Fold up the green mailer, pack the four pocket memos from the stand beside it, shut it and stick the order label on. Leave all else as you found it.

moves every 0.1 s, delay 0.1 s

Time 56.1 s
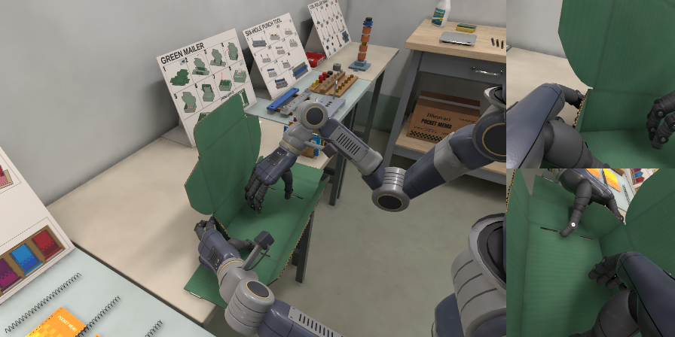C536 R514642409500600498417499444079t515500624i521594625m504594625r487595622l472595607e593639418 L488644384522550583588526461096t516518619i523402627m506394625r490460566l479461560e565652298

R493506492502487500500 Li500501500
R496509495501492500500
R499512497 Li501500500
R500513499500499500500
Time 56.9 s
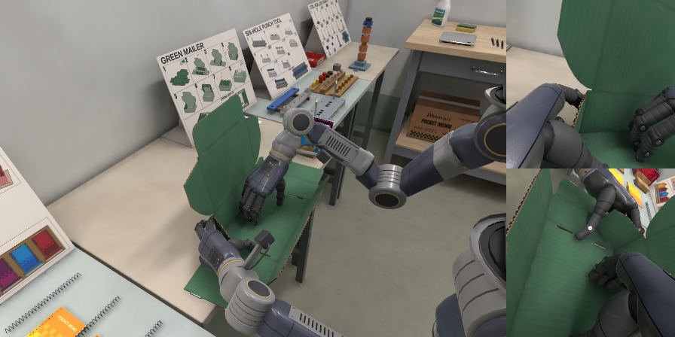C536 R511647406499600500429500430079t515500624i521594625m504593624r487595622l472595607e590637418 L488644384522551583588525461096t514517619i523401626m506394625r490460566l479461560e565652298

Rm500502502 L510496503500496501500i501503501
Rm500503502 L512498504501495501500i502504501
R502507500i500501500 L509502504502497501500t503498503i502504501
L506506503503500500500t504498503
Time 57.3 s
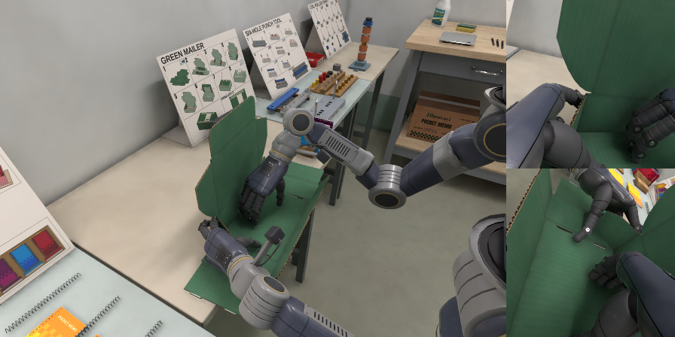C536 R511647406499600500429499430079t515499624i521594625m504592625r487595622l472595607e590637418 L491643385516550585591526468096t511515620i522400626m506394625r490460566l479461560e569652297

Rm500504502 L504510502503501499500t503498502i503504501
Rm500505502 L503512502502501499500t500498501i502504501
L504510502501501500500
Lt494498500i500505501
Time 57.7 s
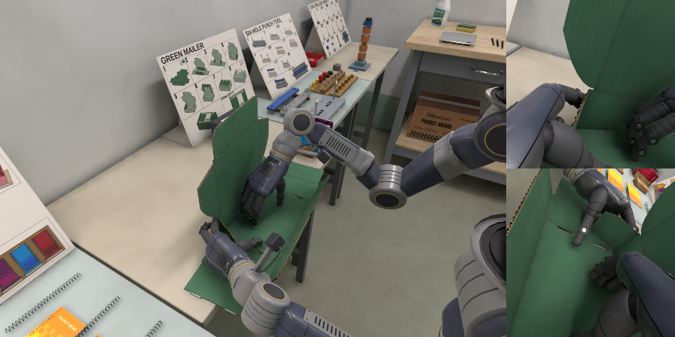C536 R511647406499600500429499430079t515499624i521595625m504593625r487595622l472595607e590637418 L491645385516546587591526469096t521514623i525399626m506394625r490460566l479461560e571652296

Rm501505502 Lt492498500i499505501
Lt490498500i499506502
Li498505501
Rm500506501 Lt488497500l500499500
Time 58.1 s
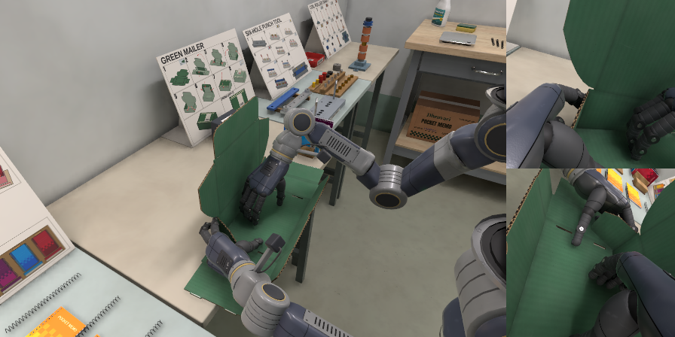C536 R511647406499600500428499430079t515499624i521595625m504593625r487595622l472595607e590637418 L491645385517546587591526469096t522513623i525398626m506394625r490460566l479461560e571652296

Lt487497500
Lt486496500i499505501
L504508503i500504500
Rm500506501 Lt486495500i500503500
Lt485495500i500502500
Lt485494501i500501500l500501500
Rm500506501 Li501500500
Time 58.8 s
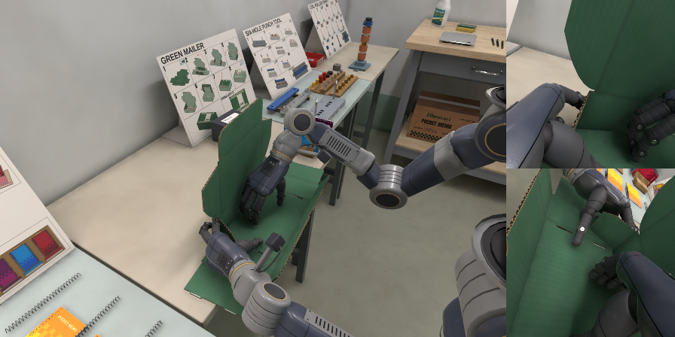C536 R511647406499600500428499430080t515500624i521595625m504594625r487595622l472595607e590637418 L491644385516546587592526470096t520514622i523399626m506394625r490460566l479460559e571652296

L504509503498502502500t484494500i500499499
R500507499t500499500m500507501 L502509503497502502500t483494500
R497507498501501497500 L499509503498503502500t482494500i500499500
R495507497501502497500 L496509502499503502500t482494500i501498499
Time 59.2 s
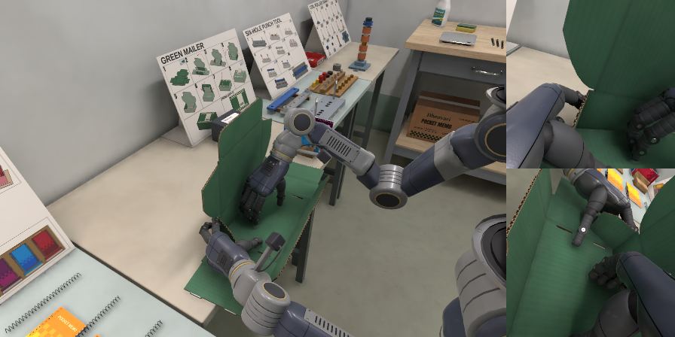C536 R511647406499600500428499430080t515499624i521595625m504594625r487595622l472595607e590637418 L491645385517547587591525469096t521513623i523397625m506394625r490460566l479461560e570652296

R493507496501502497500 L493508501499503502500t481494500
R492507496501502498500t500501500m498510501 L491508500499503502500t482494500r500499500
R493507497502503498500 L491508499500503502500t480494500i501498499
R493507497502503497500m498511501 L491508499500503502500t479494500l499499501
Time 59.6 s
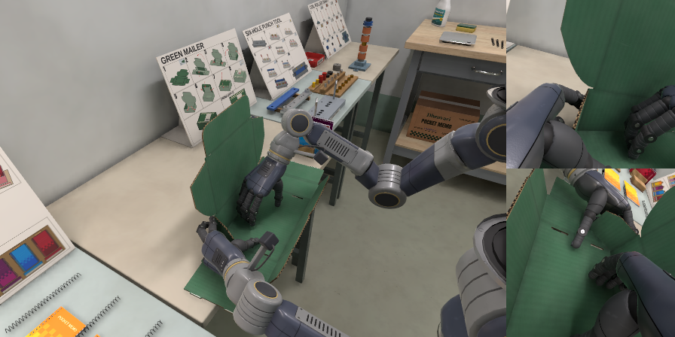C536 R509647405499600500427499432079t515499624i521595625m505592625r487595622l472595607e589637418 L489645385520548586590525465096t521513623i523397625m506394625r490460566l479461559e567652297

R492507497501503497500 L490508498
R494507498m498511501 L490508497500502503500t478494499i501496498
Rm498511501l500501500
R498507499m498510501 Lt476494499i501495498
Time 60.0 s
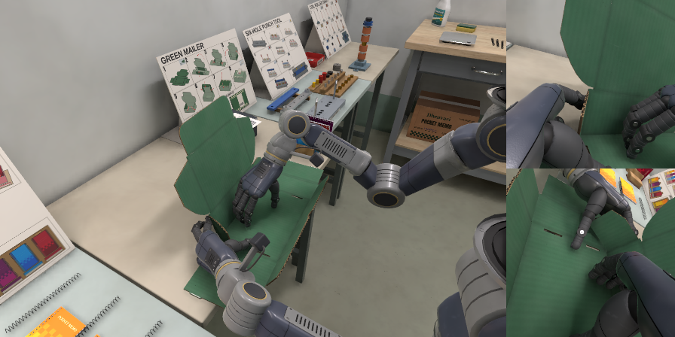C536 R506647404499600500425499434080t515499624i521595625m504594625r487595622l472595607e588636418 L486645385523548585589525462096t522512623i523397625m506394625r490460566l479461560e563652298

Rm498508501 Li502494498
hold
R502508499 Lt476496498
R507508499501498497500 Lt475496498l500501500
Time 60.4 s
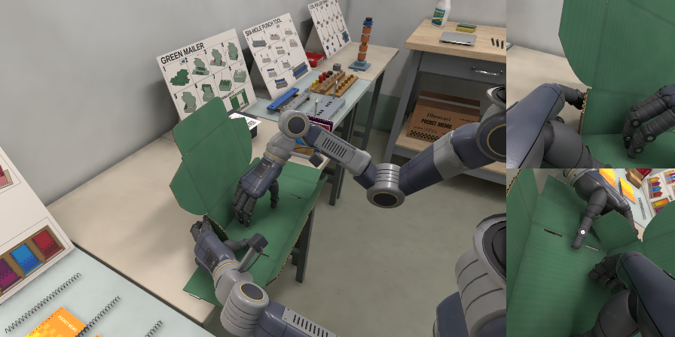C536 R506647404499600500425499434081t515499624i521595625m504596626r487595622l473595607e588636418 L486645385523548585589525462096t522511624i524392624m506394625r490460566l478460560e563652299

R512508499501497497500m499506501 Lt474496497
R514508498501496497500m501503501 Lt474497497i500501500
R512508497501496497500t501503500i500498500m504499500 L498505499i500502501
R507508498501498497500t502507501i500496501m504494500 L498501499t473496497i499502501
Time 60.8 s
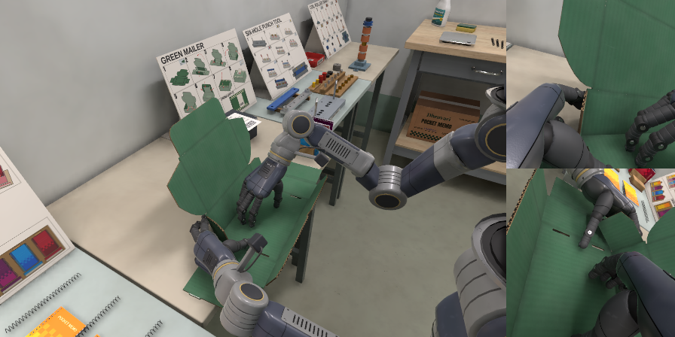C536 R510647404498600500427499432084t513501624i521595625m500605625r487595622l473595607e590637418 L486645385523548585589525462096t521512623i525391623m506394625r490460566l479461560e563652299

Rt504512501i500493501m504491500 L500499499499500503500t473497497i499502501
Rt504511501 L504498499499499503500
Rt504508501i500494501 L509499499499499503500i501502501
Rt503505501i500496501 L512500499499499504500
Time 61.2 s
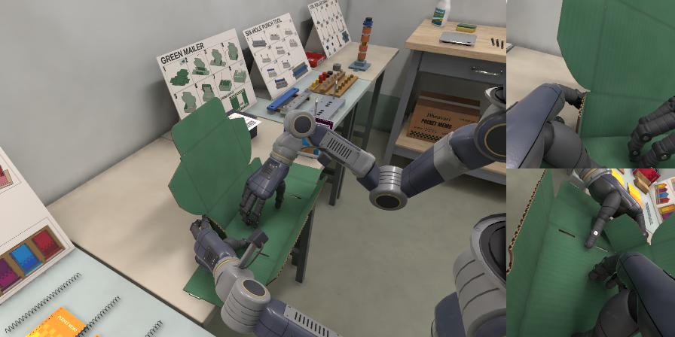C536 R511647404499600501428500430079t512504624i521594626m504601625r487595622l473595607e590638418 L486643385522548585590524463096t513510624i522393624m506394625r490460566l478461560e563652298

Rt503502500i500497500 L514501501499499504500t482502496i502502501
Rt503500500i501498500m500498501 L516502502498499503500t483505494
Rt503499500i501499500 L515505503499499502500t489510494
Rt503499500 L511511503t492514494i503503501
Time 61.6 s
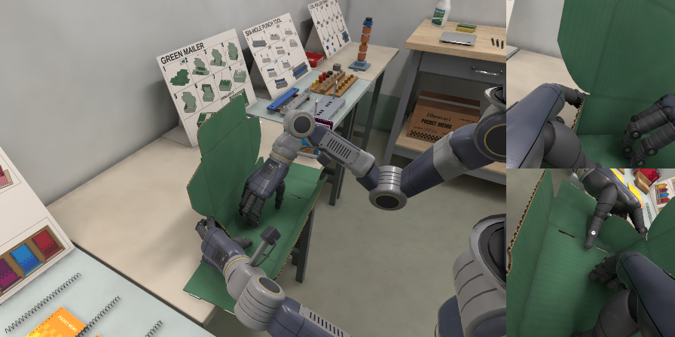C536 R510647404499600501428500430077t512504624i520593626m504599625r487595622l473595607e590638418 L490642384517550585591525467092t505501625i522393624m506394625r490460566l478461560e568652297

Rt503498500i501500500 L509517503501502501500t493517493
Ri500501500 L507521504502502500500t495519492i503503501
Rt502498500 L507521504t492521492
Lt488520491i501504501
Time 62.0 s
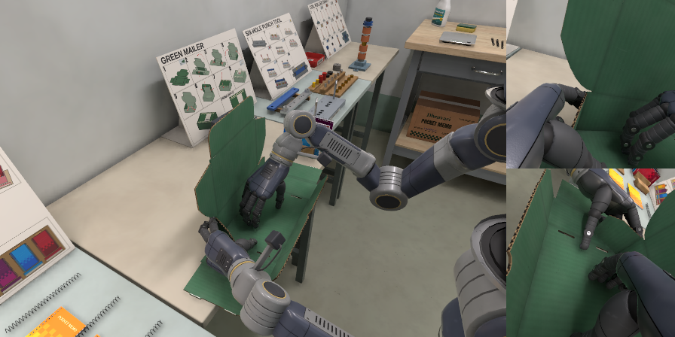C536 R511647404499600501428500430077t513503624i521592626m504599625r487595622l473595607e590638417 L491644384517547587591526468096t514504625i525393624m506394625r490460566l478461560e570652296

Rt502498500 Lt486521491i500504502
Rt502498500 L507512505t480517491i499505502
Ri501501500 Lt478515491i499505502
Li499507502l500499500
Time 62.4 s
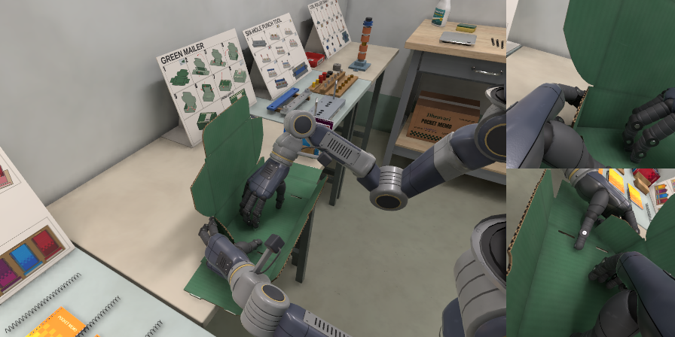C536 R511647404499600500428500430078t513503624i520592626m504599625r487595622l473595607e590638417 L490645384517547587592525469096t522513623i525392623m506394625r490460566l479461560e571652296

Lt477513491i499507502
R503504502499504498500t502507500i500496500m500498500r500495500l500497501 Lt476512491i499507502l501499500
R504496504496511499500t502518500i500490500m500495500
R505489506494516501500t503529498i500485500m500491500 Lt474512490i499506502
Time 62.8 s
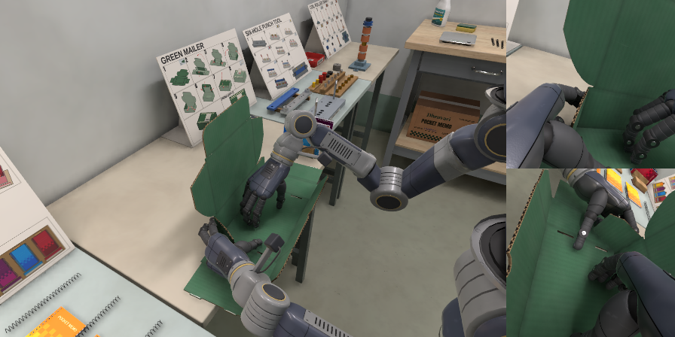C536 R511647404500600499425499433075t513504624i521590626m504598625r487592622l473592608e591638417 L490645384516547587592525469096t520514623i524395624m506394625r490459566l479460559e571652296

R505485508493518502500t503530495i500484499m500489500r500495500l499498500 Lt474510491
R506486511493518502500t500490500i500503499l499499500 Lt473508491
R506489512494515502500i500508500l499499500 Lt472506492i500504501l499501500
R504495507497508501500l500499500 Lt472504492
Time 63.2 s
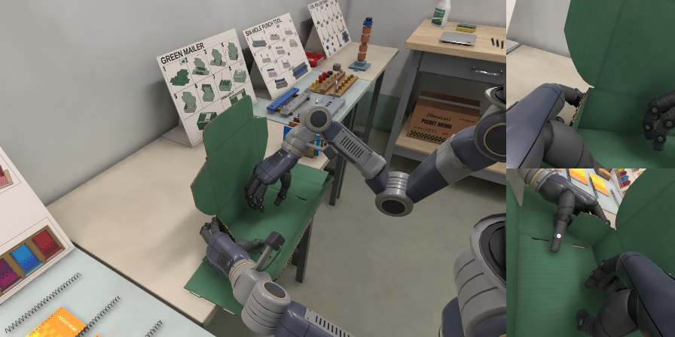C536 R513641408495599489411491456045t516523624i521580625m504586625r487587622l473585610e595641415 L491645385517547587592524469096t519517621i523396625m506394625r490459566l480460559e571652296

Rr500499500l500499500 Lt471503493i500505501l499501501
Rt500497500l499505498 Lt471502493i500506502
L500500500500500500500
Lt471501494i500506502
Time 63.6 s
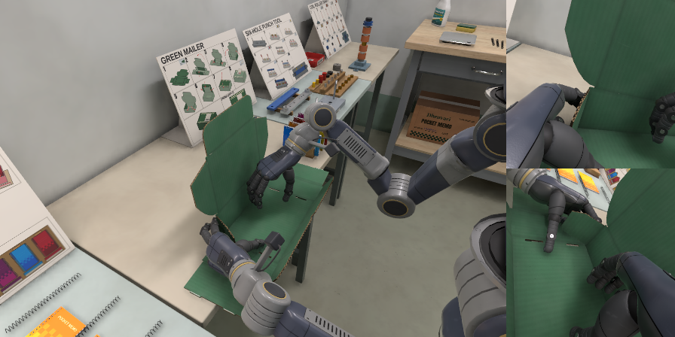C536 R514640409494599488409489460062t515509624i521585626m504586625r487586622l474582611e596642415 L491645385518547586592522469096t518517621i524397625m506394625r490460566l479462560e571652296

Lt476499495i500506501
Lt480495497
Rl500499500 Lt483494498l500499500
Rl499503499 Lt485493499
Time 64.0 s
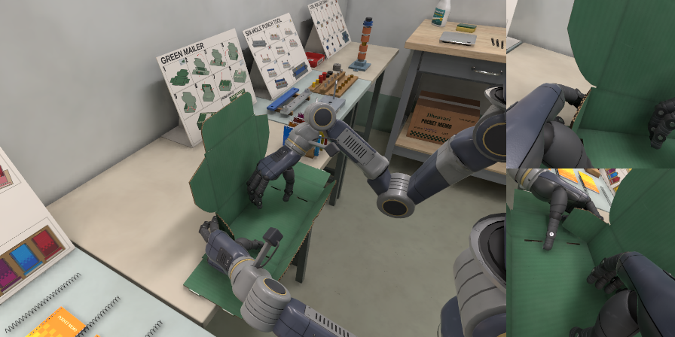C536 R514640409494599488409489459062t515508624i521585626m504586625r487586622l473584610e596642415 L491643385518546587593521469096t509520619i524401626m506394625r490460566l478461560e570652296

R501499503499503501500 L502512499500502505500t486492500l501499499
R504497508497508501500 L505521499500503508500t486491500
R506496512495511502500 L506525500499503508500t485489501i499504501
R505496513495512502500 Lt481489500i500505501
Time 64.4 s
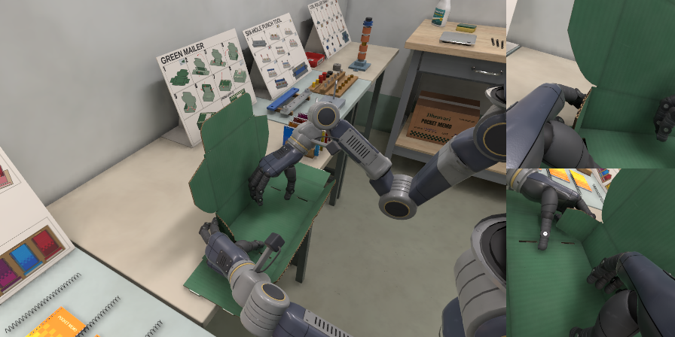C536 R515639411492599486407487467062t515508624i521585626m504586625r487586622l474584611e597642414 L491644383517547587591526468096t519517621i523401626m506394625r490459566l479460559e571652296

R506497516495513502500 Lt477491500
R508497521494515502500 L506518506t477492500i500506502l499501500
R510498526493517502500 Lt474491499i500506501
R511499527493517502500 Lt475491500i500508502l499501501
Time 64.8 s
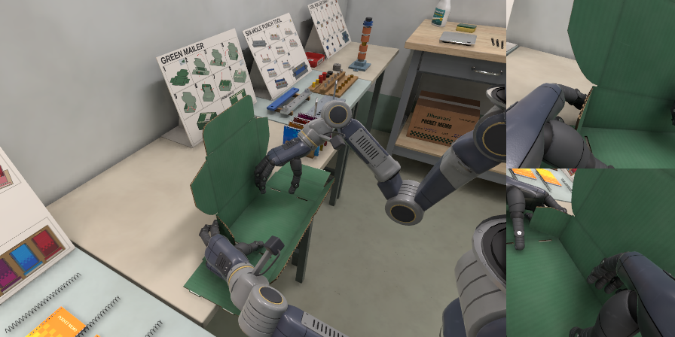C536 R518637418484597480402482489062t515508624i521585626m504586625r487586622l473584611e601645412 L491645383519548586590526466096t524515622i523400626m506394625r490460566l479461559e570652296

R512499528493517503500
R512500530493517503500 Lt472490499
R511501532493517502500 Lt475491500
R511502533493517502500 Lt475490500
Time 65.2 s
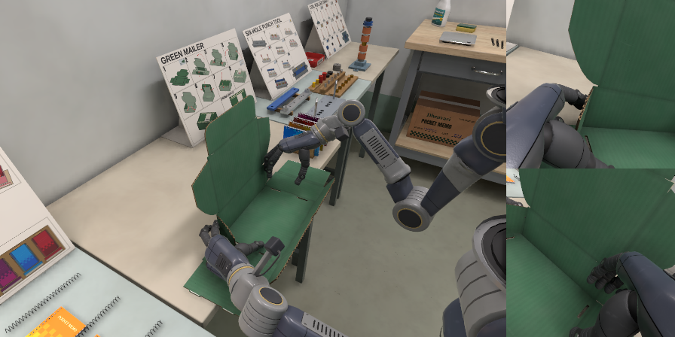C536 R523637430474593475404478517062t515508624i521585626m504586625r487586622l473584611e607647409 L491645383518548586590526466096t524514623i523401626m506394625r490460566l479461560e571652296

R511502534493517503500 Ll499500500
R511502535493517503500
R509502533494515502500 Li499507501
R505501530496511501500 Li499506501l499500500
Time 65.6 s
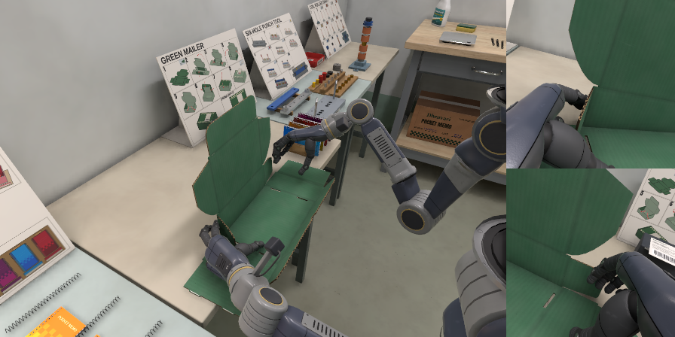C536 R528637445463589473413477543062t515508624i521585626m504586625r487586622l473584611e610648407 L491645383519548586590526466096t524514623i523401626m506394625r490460566l479461560e571652296

R496501526497507501500 Lt475490500i499507501
R485502522 Li500506501
R477505514 Lt475490500l499500500
R473507506
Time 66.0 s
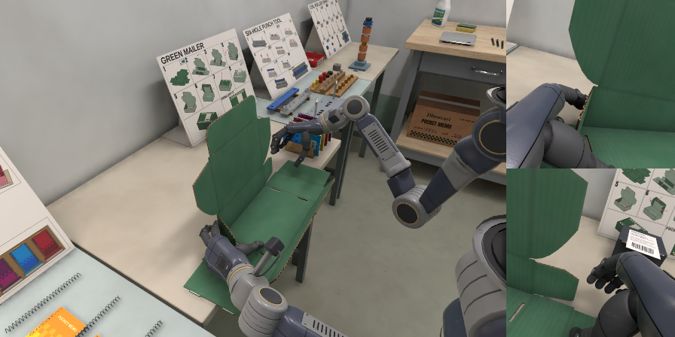C536 R525637455460588473417478551062t515508624i521585626m504586625r487586622l473584611e608647411 L491645383519548586590526466096t524514623i523402626m506394625r490460566l479461560e571652296

R474507495
R478507484 Lt475489500i500507502
R485505479
R493503481
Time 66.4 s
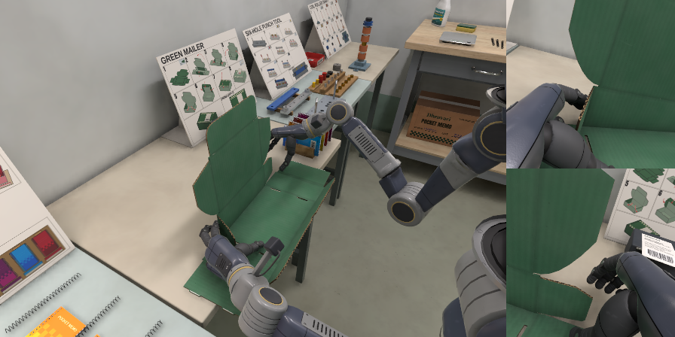C536 R514640451460588473417478551062t515508624i521585626m504586625r487586622l473584611e604646411 L491645383519548586590526466096t525514623i523401626m506394625r490460566l478461559e571652296

R505501486 Ll499501501
R517500491 Lt476489500
R525499492 Lt476489501i499507501
R526498487 Ll499500500
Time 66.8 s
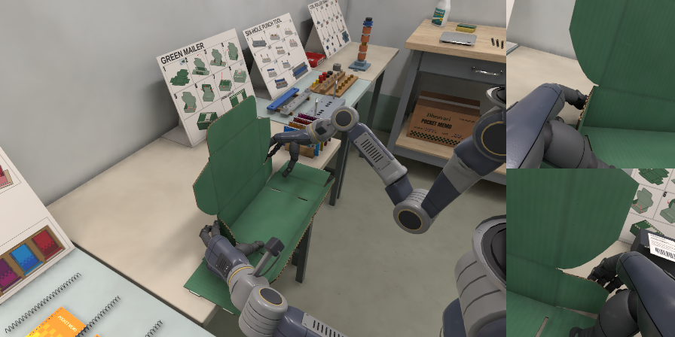C536 R518640445460588474417477551062t515508624i521585626m504586625r487586622l473584611e607648407 L491646383519548586590526466096t525514623i523401626m506394625r490460566l478462560e571652296

R519498488 Lt476489501i499506501
R508500494
Lt474490500i500504501
R500501501i501498500 Ll499499500
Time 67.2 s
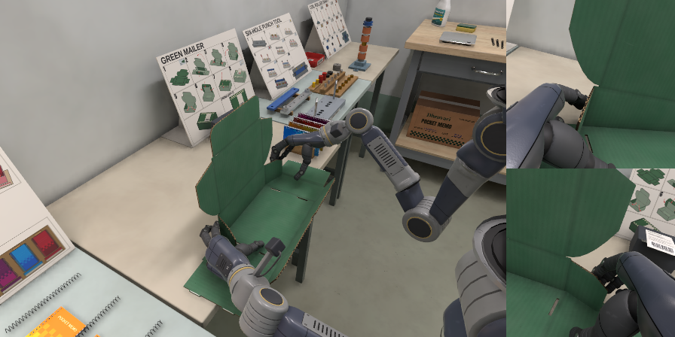C536 R525639441460588474417477551063t515508624i521587625m504586625r487586622l473584611e612650402 L491646383518548586590526466096t526513623i523402626m506394625r490460566l478461560e571652296

Lt473490500
R504501498500502499500 Ll499500500
R512502492500505500500 Lt472490500
R516502483500505500500i500497500
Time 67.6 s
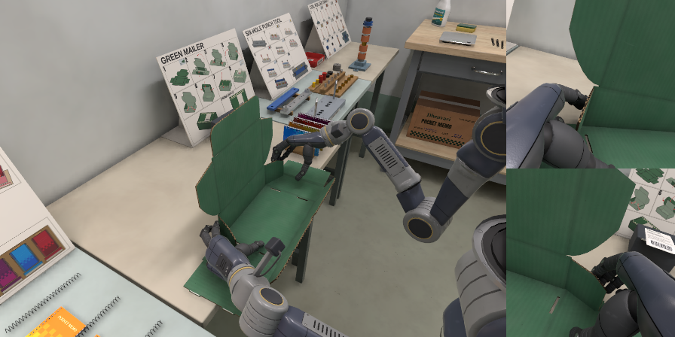C536 R526639440460588475418478553063t515508624i521587625m504586625r487586622l473584611e612650402 L491646383519548586590526466096t525513623i523402626m506394625r490460566l478461560e571652296

R514501475 Lt471489499
R507501470 Lt470489499
R498501469 Lt469490499i501504501l499501500
R490501472i500497500 Lt470490498
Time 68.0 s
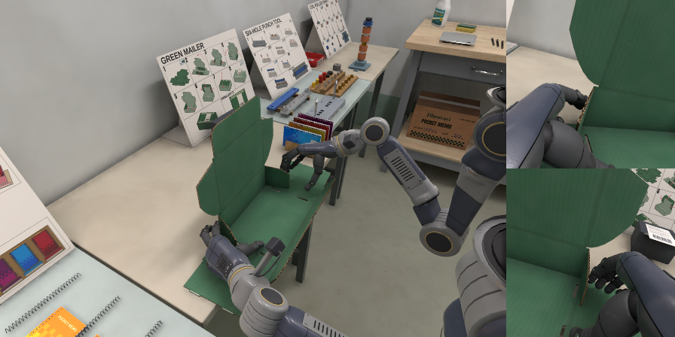C536 R531640428459588476420478556062t515508624i521585625m504586625r487586622l473584611e619652393 L491646383519548586590526466096t525513623i523402626m506394625r490460566l478461560e571652296

R485501477 Lt467489498i501504501
R489501490 Lt469490498
R500501506 Lt470490498
R514501521i500501500 Ll499501499
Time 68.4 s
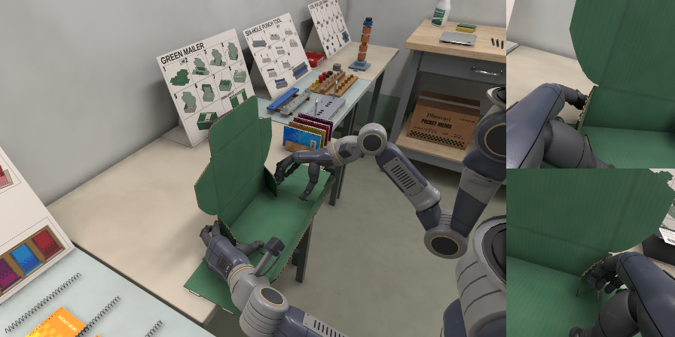C536 R527640421459588476420478556061t515508624i521582625m504586625r487586622l473584611e620652391 L491646383518548586591526466096t525513623i523401626m506394625r490460566l477461560e571652296

R526502532i500502500 Li500504501
R534502534 Lt469490498
R539502529i500502500
R535503523 Lt470490499i501504501
